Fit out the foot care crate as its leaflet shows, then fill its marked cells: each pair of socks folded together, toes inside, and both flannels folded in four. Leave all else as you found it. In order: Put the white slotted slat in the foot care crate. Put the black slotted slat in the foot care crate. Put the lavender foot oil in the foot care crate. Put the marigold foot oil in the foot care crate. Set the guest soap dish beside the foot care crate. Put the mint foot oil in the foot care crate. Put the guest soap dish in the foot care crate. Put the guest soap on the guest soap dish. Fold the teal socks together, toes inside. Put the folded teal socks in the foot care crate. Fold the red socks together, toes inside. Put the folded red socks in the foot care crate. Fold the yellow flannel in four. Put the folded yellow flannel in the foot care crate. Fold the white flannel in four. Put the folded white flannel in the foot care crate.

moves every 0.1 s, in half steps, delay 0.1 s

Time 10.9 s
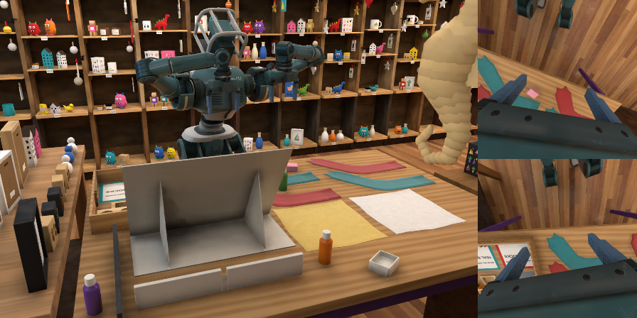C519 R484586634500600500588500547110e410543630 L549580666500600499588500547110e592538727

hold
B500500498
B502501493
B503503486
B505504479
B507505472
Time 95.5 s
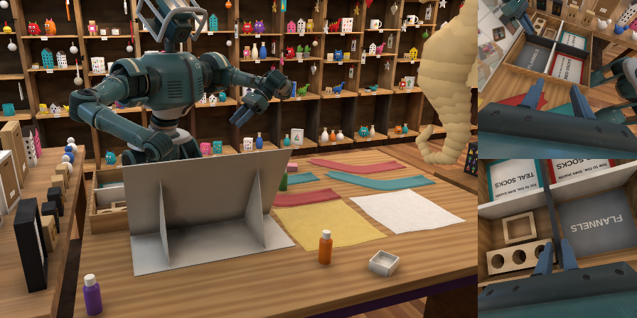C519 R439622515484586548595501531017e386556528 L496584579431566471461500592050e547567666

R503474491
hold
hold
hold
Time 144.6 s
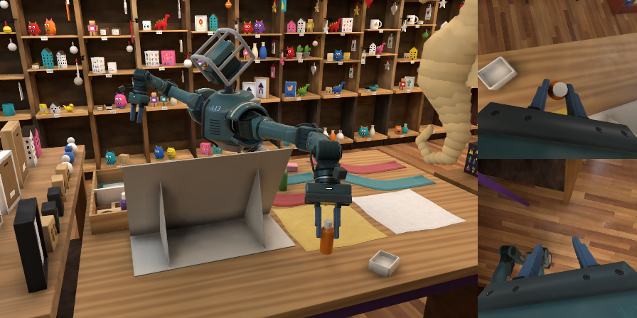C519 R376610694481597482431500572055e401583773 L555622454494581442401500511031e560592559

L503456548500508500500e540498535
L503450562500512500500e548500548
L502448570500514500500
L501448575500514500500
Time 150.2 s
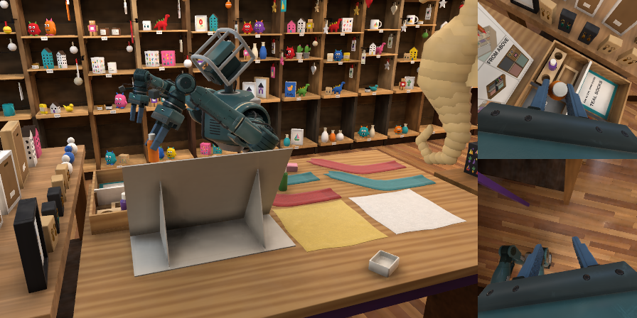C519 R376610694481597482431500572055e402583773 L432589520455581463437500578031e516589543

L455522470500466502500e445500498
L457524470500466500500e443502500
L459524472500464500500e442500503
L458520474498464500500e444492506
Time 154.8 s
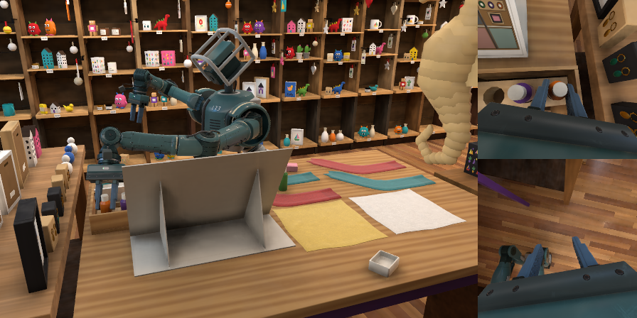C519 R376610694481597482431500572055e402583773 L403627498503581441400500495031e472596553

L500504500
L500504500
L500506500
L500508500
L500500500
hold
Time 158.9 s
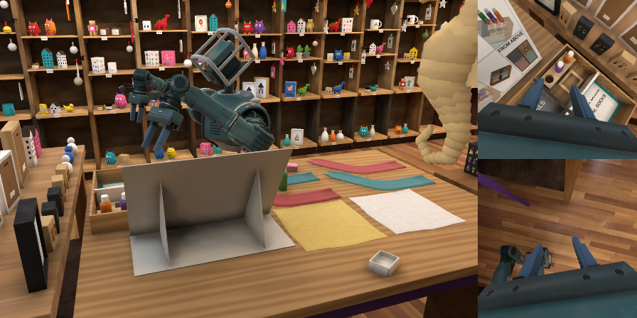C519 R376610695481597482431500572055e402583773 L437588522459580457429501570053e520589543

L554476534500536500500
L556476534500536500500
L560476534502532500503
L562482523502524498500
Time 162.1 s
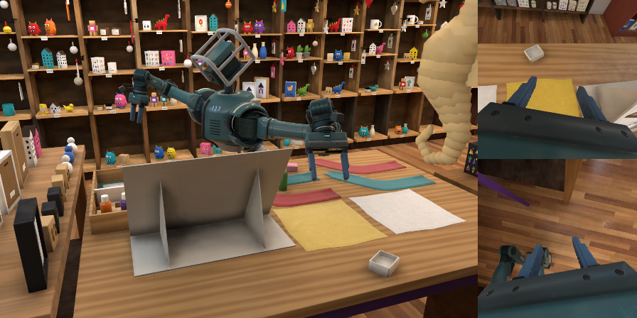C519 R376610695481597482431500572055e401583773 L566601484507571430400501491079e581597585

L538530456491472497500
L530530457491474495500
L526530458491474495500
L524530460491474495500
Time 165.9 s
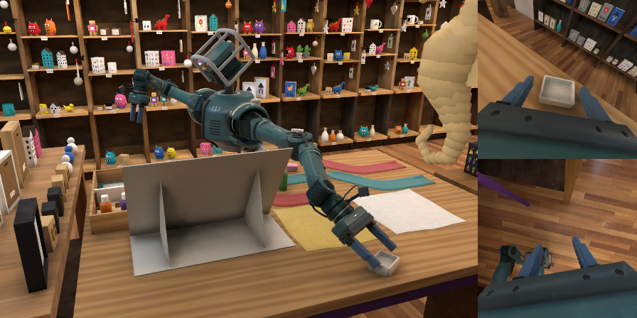C519 R376610694481597482431500572055e401584773 L590634447564551443433500426087e551597553

L503510495502500500497
L504512497
L504512497
L505510495
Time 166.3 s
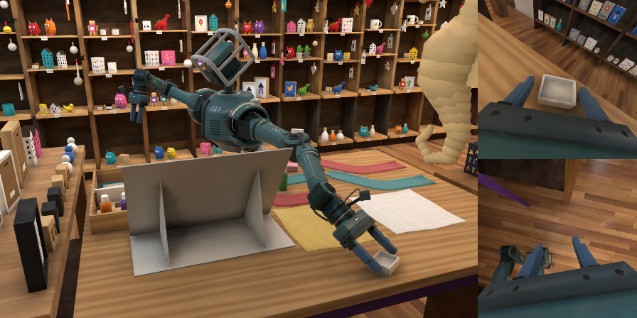C519 R376610695481597482431500572055e401584773 L591637446564551443433501426084e548598551

L503508495
hold
hold
hold
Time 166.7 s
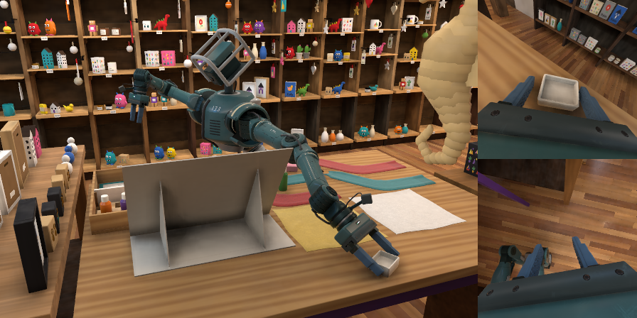C519 R376610695481597482431500572055e401584773 L592638446564551443433500426084e546598551

L500500500500500500495
hold
L500500500500500500495
L500500500500500500495
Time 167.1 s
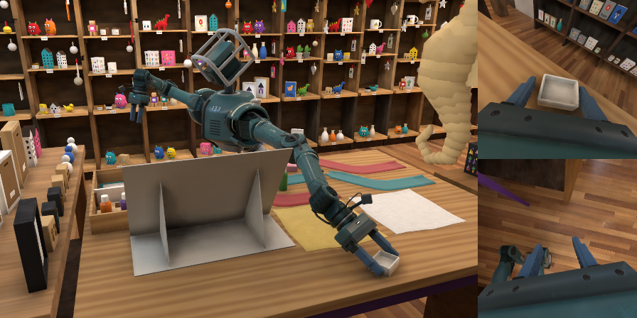C519 R376610694481597482431500572055e401584773 L592638446564551443433500426076e546598551

L500500500500500500495
L500500500500500500495
L500500500500500500495
L500500500500500500495
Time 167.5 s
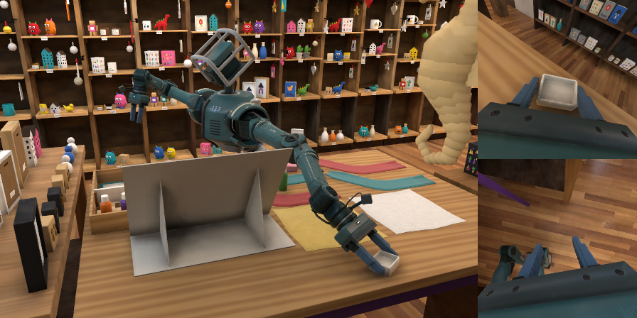C519 R376610695481597482431500572055e401584773 L592638446564551443433500426066e546598551

L500500500500500500495
hold
hold
L500500500500500500495
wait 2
L501486504
L499472508
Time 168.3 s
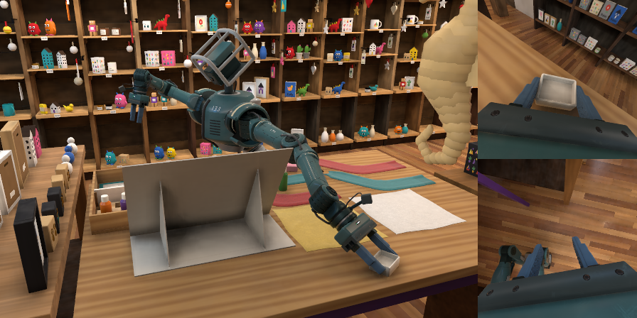C519 R376610694481597482431500572055e401584773 L592637446564551443433501426064e547598551

L502464512
L500464512
L496464517498502500500
Re500498500 L492464526498504500500e549504533
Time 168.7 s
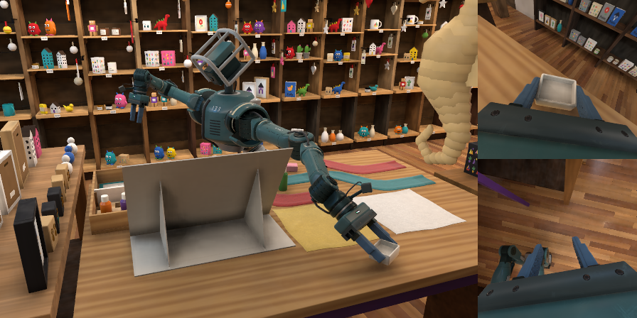C519 R376610694481597482431500572055e401584773 L591630449563552442433500426064e554597555

L486460541500514500500
L477458552500524500500
L473454565500530498500
L468454569500532500500
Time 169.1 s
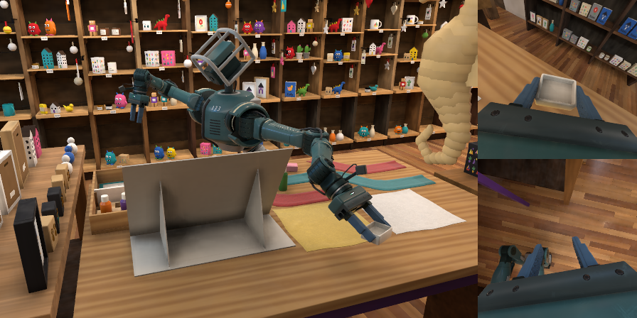C519 R376610694481597482431500572055e401583773 L587621459555551434423500437064e570598569

L466454572500530500500e558504580
L464454570500530500500e548504576
L459460567502532500500e539504571
L455466563502532500500
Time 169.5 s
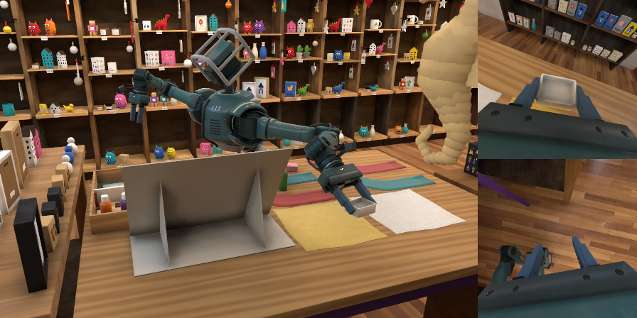C519 R376610694481597482431500572055e401583773 L580613472541551424412500453064e579598582

L446474557500532500500
L437482552500534500500
L430490549502536502500
L428492547502536502500
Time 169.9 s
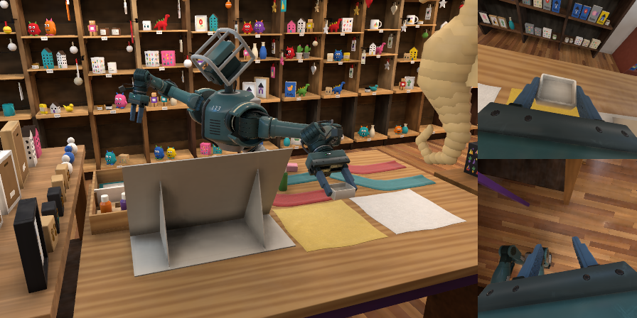C519 R376610694481597482431500572055e401583773 L567607486519551416403500478064e585599597

L426492545500536500500
L426492547500536500500e507508533
L428490547500536502500e507514531
Re502496502 L428490547502536502500e506510525
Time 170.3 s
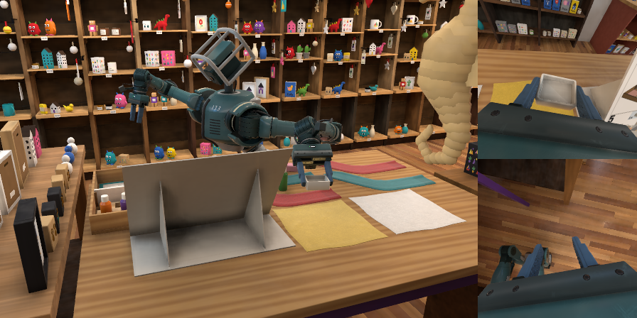C519 R376610694481597482431500572055e401583773 L554606494500551414400501500064e587600603

L426492549502536500500e503522520
L426490549500536500500e497542507
L428490549500536500500e494554499
L432490547500534500500e493542497
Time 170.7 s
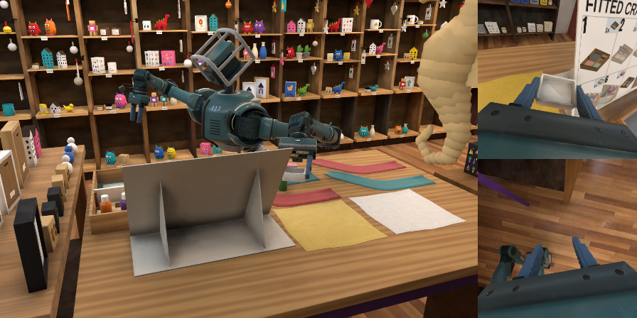C519 R376610694481597482431500572055e402583773 L537604506476551418404501528064e587608607

L456494531500522500500e495522497
hold
hold
hold
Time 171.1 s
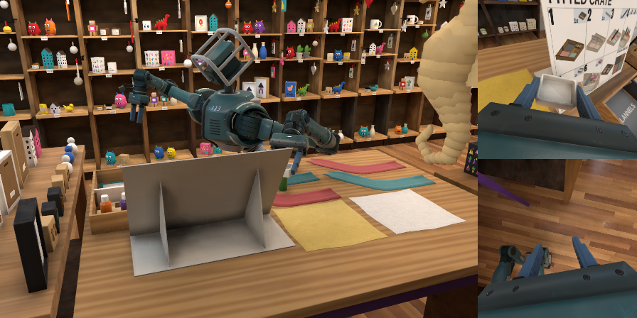C519 R376610694481597482431500572055e402583773 L531603510468551420407501537064e586611607

hold
L498500498
L495500497 B500500502
L491500497500502502500 B500499504
L490500498 B500499505
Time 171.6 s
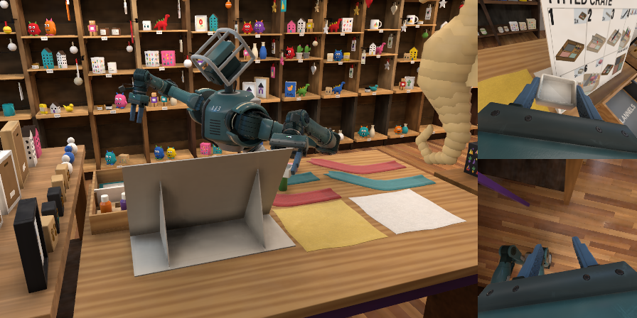C519 R376610694481597482430500572055e401583773 L531603509468551420407500537064e587610607

L487498496500502500500 B500499506
L483500494500504498500 B500499507
L483500494500504500500 B500499509
L479500493500504500500 B501498510
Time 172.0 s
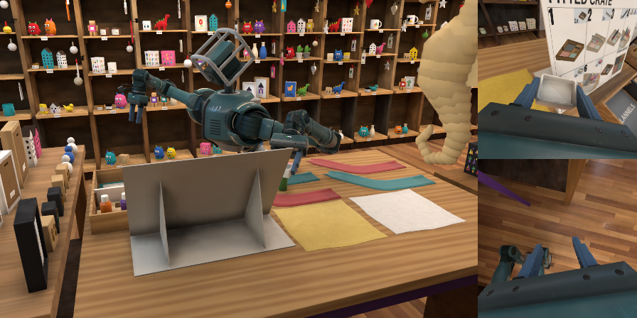C519 R375610692481597482429500570055e399583771 L531603510468551420407500538064e587610606

L476500491500504500500 B501498511
L472498490500504500500 B500498512
L470498490500506500500 B500498514
L468500491500506500500 B500497515
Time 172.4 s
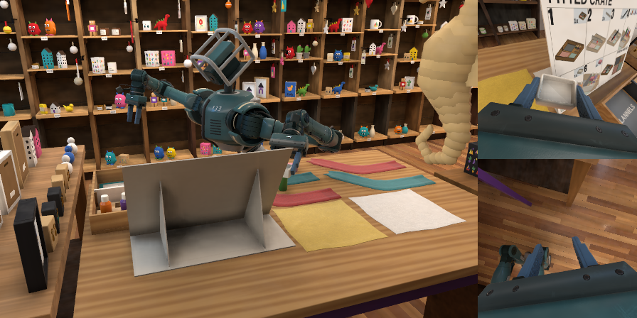C519 R374610689482597481427500568055e396583769 L531603509468552420407500537064e588608606

L464500489500506500500 B501497516
L464500489500508500500e494500473 B501497517
L462500488500508500500e491500467 B501497518
L459498486500508500500 B500497519
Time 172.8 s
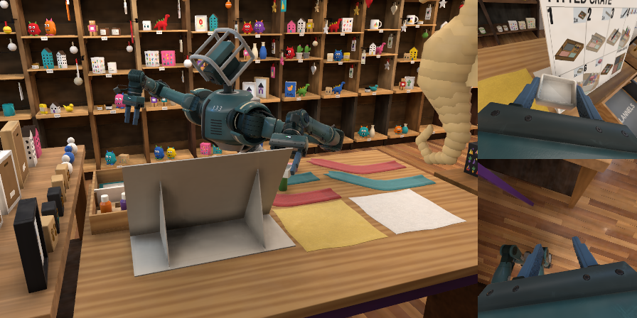C519 R373610683483597480423500564055e389583764 L531603509468552421407500538064e590607605

L457498486500508500500 B500497520
L457500486498508500500 B501497521
L455500484498508500500 B501497522
L451500485500508500500 B501496522
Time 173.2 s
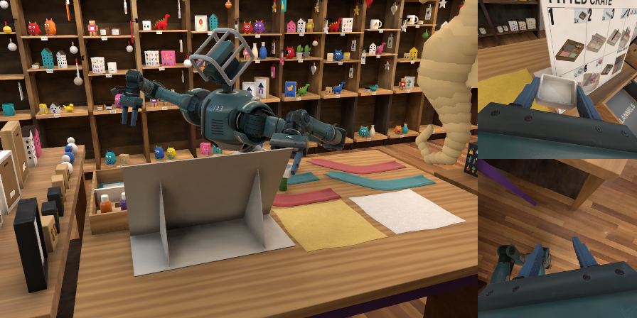C519 R372610677484597479419500559055e383583759 L531603509468551420407501537064e592605605

L451500485500510502500 B500496523
L449500485500510500500 B500496524
L449500483500510500500e486496458 B501496524
L449500483500510500500 B501496524
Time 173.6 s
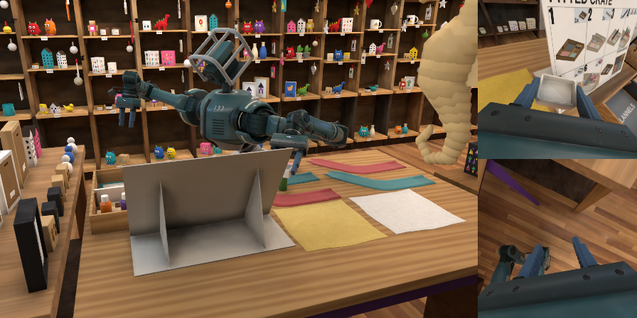C519 R371610669486597478415500553055e377583752 L531603509468552420407500538064e594603605

L447498484500510500500 B501496525
L447500484500510500500 B501496526
L445500482500510500500 B501496525
L445500482500510500500 B501496525
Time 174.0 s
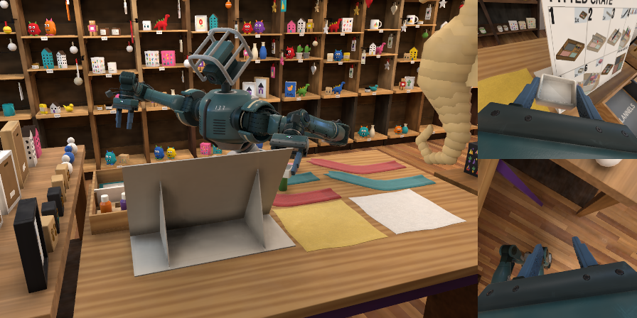C519 R370610661487597477412500547055e370583745 L531603509468552421407500538064e595601605

L447498482500510500500 B500496525
L447500482500510500500 B500495526
L445500484498510500500 B501495526
L447498484498510500500 B501496526
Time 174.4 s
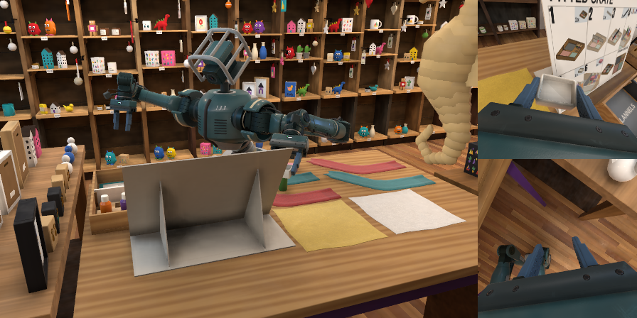C519 R371610654489597476408500540055e364583736 L531603509468551420407501537064e596599606

L447500482500510502500 B501496525
L449500483500510502500 B501496524
L447498484500510500500 B501496524
L449498483500510500500 B501496524
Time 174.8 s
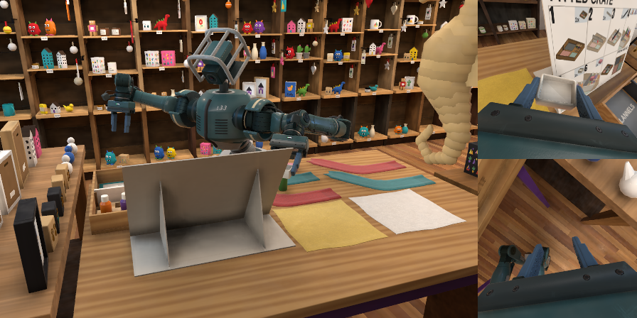C519 R371610646491597476406500533055e359583728 L531603509468551420407500537064e596597606

L451500485500510500500 B500496524
L453500485500508500500 B500496523
L453500485500508500500 B501497522
L455498484500508500500 B501497521
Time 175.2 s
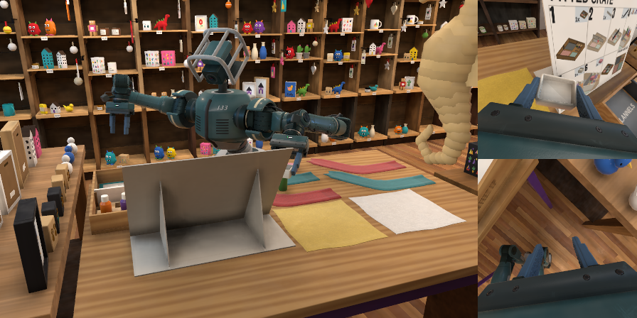C519 R373610639493597475404500527055e355583720 L531603509468552420407500537064e596595607

L457500486500508500500 B501497521
L458498488498508500500 B500496520
L460498488498508500500 B500497519
L462500488500508500500 B500497517
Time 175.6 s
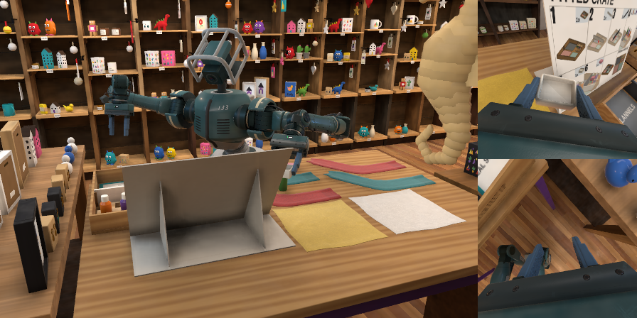C519 R374610633494597475402500521055e352583713 L532603510468551420407500537064e596595608

L466500489500508500500 B501497516
L468500489500506500500 B501497516
L470498490500506500500 B501498515
L472500490 B500498513
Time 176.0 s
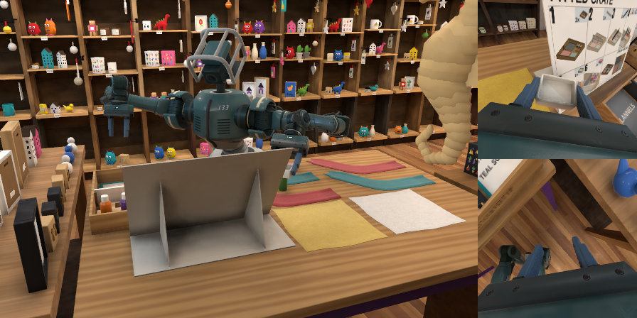C519 R376610628495597474401500516055e349583707 L532603509468551420407500537064e595594608

L474500492500504500500 B500498512
L477500493500504500500 B500498511
L481498493500504500500 B500498510
L483500494500504500500 B500499508
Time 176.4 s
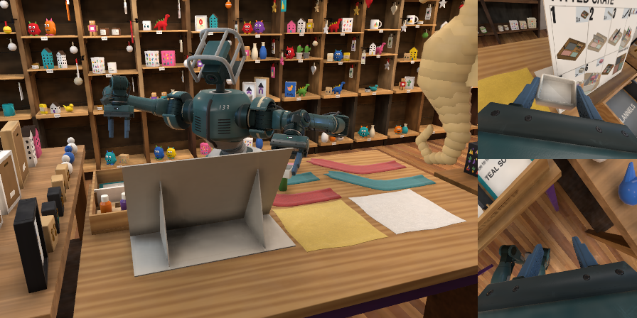C519 R377610625496597474401500513055e348583703 L532603509468552420407500537064e595594609

L485498496 B500499507
L489500496500502500500 B501499506
L491500497 B501499504
L494500499 B500500503
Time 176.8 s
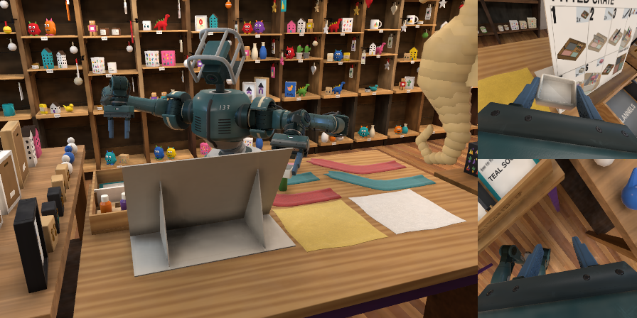C519 R378610623497597474401500511055e347583700 L532603509469552420407500537064e595594609

hold
L494498499500502500500
L490500499 B500499501
L490500499 B500499502
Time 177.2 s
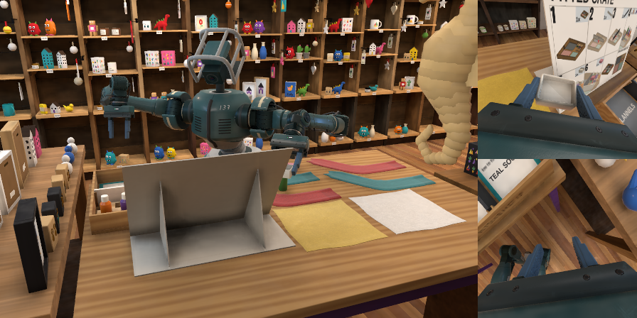C519 R378610623497597474401500511055e347583700 L531603509468552421407500537064e594594609

L492500499500502500500 B501499503
L491500497 B501500504
L487500496500502500500 B501500505
L486498498498502500500 B500499506
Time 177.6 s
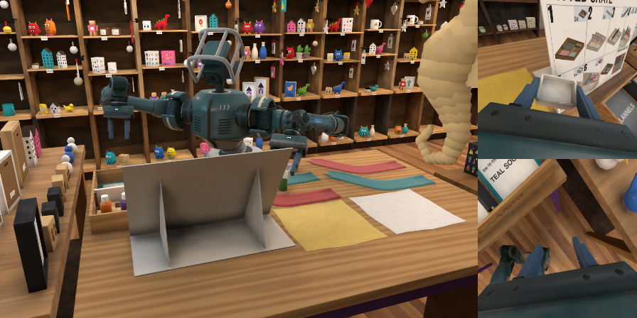C519 R378610621497597474400500510055e347583698 L531603509468552421407500537064e594594609

L485498496498504500500 B500499507
L483500496500504500500e493494493 B501499509
L481500495500504500500e493490491 B501499509
L477498493500504500500 B501498510
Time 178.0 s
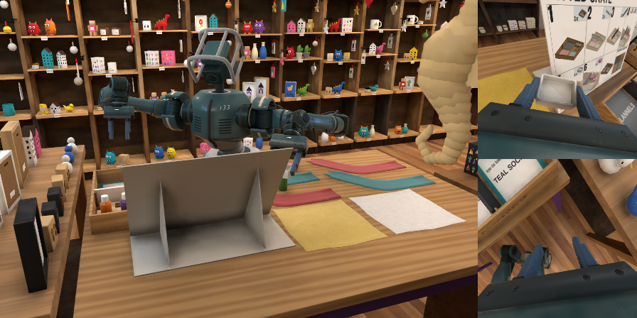C519 R379610619498597474400500507055e346583695 L531603509468551420407500538064e594593609

L475498494500504500500 B501498511
L475500494500504500500 B501498512
L473500492500506500500 B501499513
L471498492500506500500 B502499514
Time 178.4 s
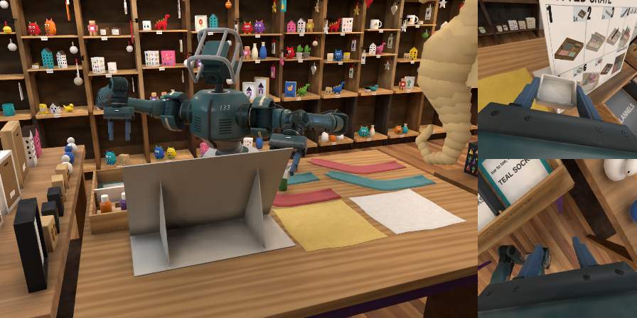C519 R381610615499597474400500504055e345583690 L531603509468552421407501538064e593592610

L469500493500506502500 B502498515
L466500491500506500500 B502498516
L464498491500506500500 B501498516
L462500491500506500500 B501498517
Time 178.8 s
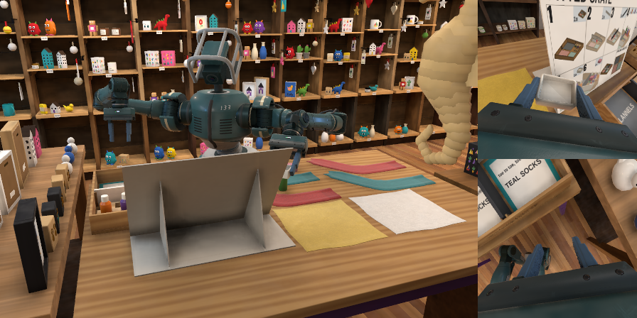C519 R383610610500597474400500499055e344583683 L531603509468552421407500537064e593591610

L460500492500508500500 B502497518
L460498490498508500500 B502497519
L458500488498508500500 B502497519
L458500490500508500500 B502497520
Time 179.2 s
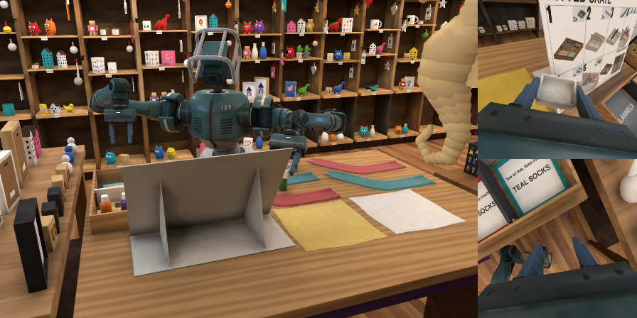C519 R386610605501597474400500495055e343583678 L530603509468551420407500538064e592591611

L456498488500508500500 B502497521
L452498489500508500500 B502497522
L452500489500510500500 B502497522
L452500489500510500500 B503497522
